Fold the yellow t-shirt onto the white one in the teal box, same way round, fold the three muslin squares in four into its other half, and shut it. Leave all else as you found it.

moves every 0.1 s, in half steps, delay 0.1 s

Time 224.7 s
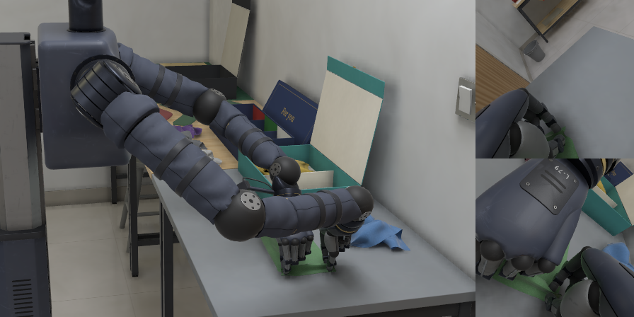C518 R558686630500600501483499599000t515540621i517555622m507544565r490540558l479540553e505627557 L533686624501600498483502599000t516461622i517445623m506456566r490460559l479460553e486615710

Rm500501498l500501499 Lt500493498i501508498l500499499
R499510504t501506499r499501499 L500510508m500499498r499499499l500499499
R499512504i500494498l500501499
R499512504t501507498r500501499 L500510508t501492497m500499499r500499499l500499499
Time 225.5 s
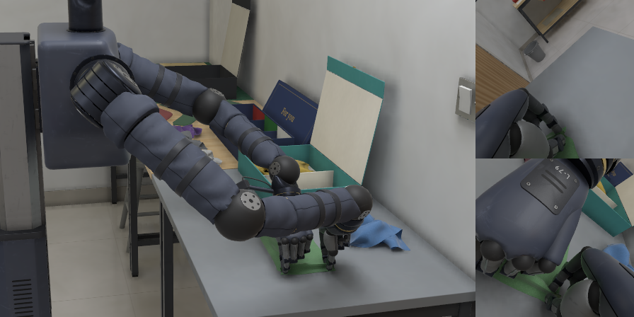C518 R558686631500600501483499599000t515540622i517555623m507545563r490542556l478542551e505627558 L533686625501600498483502599000t516461622i517446624m507455563r490457556l478458551e486615711

hold
hold
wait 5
R499500504 L500498508500500500500
R500488508498498501500 L498484512
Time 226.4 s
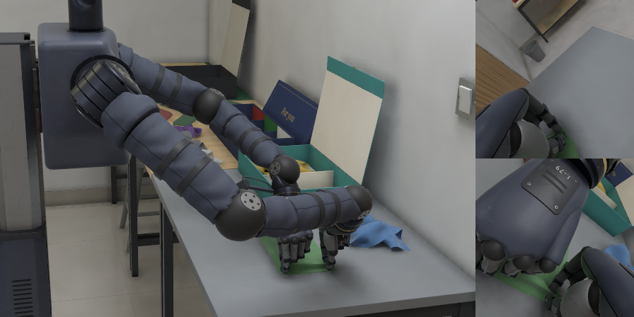C518 R557686631500600501483499599000t515540622i517555623m507545563r490543556l478542551e505627558 L532685626500600498483502599000t516461622i517446624m507455563r490457556l478458551e486614712

R499470516496500501500t501507498i501493498 L499468516498500499500
R497456522496500499500 L496456520496500499500i500509497
R493456523496500499500 L494456525496498501500
R494462527494500500500t501508497i501492497 L496462528496498501500
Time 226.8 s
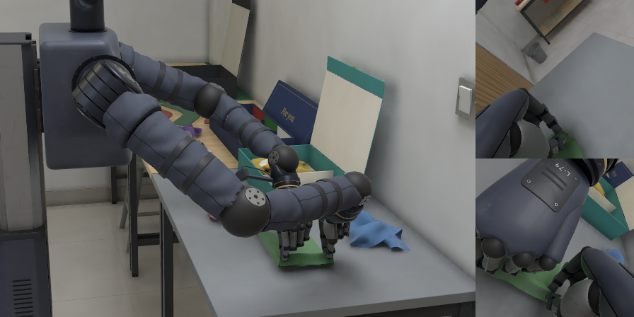C518 R557678635500600498483502599000t515540622i516555623m507545563r490543556l478542551e507624559 L532677630501600496483504598000t516461623i516446624m507455563r490457556l478458551e485611718

R495468532492500500500 L496470532494500500500
R495470536492498500500 L495474536492502500500t501490497
R494476540492500498500 L494476542492500500500
R492478546492500498500 L492478546492500498500e477492547
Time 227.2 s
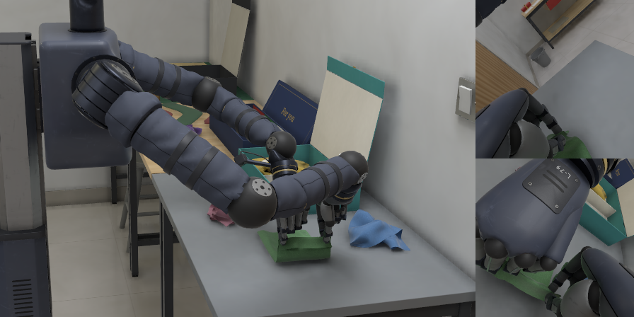C518 R556672642501600493483508598000t515540622i516555623m507545563r490543556l478542551e511622564 L531671637501600490483510598000t516461623i516446624m507455563r490457556l478458551e481610727

R492480548490500499500 L491482550492500498500i502510497e475494549
R493482550490500499500 L491484550492500500500e471498546
R493490544492500498500 L493490544494500500500t501489496i502510496
R495494532 L496494534496500501500i501510496
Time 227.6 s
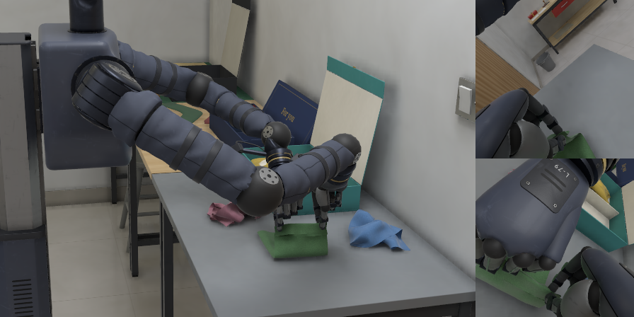C518 R554668652502599486483514597000t515540622i516555623m507545563r490543556l478542551e514619573 L529668647503599485483515597000t516461623i517446624m507455563r490457556l478458551e476609737

R497498516498500499500 L497500518
L499500504
hold
hold
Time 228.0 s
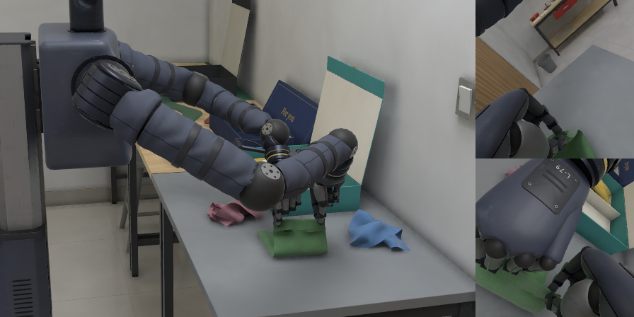C518 R554668654502599485483515597000t515540622i516555623m507545563r490543556l478542551e514619575 L529668650502599484483516597000t516461623i516446624m507455563r490457556l478458551e474609739

hold
hold
R499500502 L499500502
R498500512498500499500 L499500510498500499500
R495502524496500499500 L495502524496500499500
